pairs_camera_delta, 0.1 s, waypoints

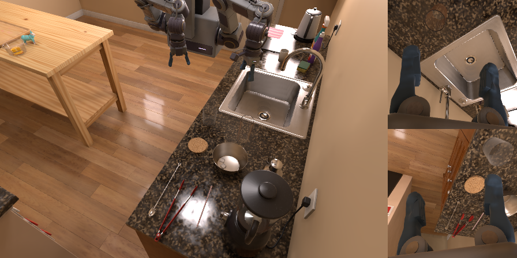R -70 -316 1117, 2 68 73, 99 -12 8, 72. L 223 -237 985, -2 67 74, -25 -72 65, 72. Base. Camera 1881, 1 -66 -75

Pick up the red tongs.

R: position x=-1 y=+0 z=+0 | L: position x=-1 y=+0 z=+0 | base forward=+13 left=-14 turn_left=+1.8
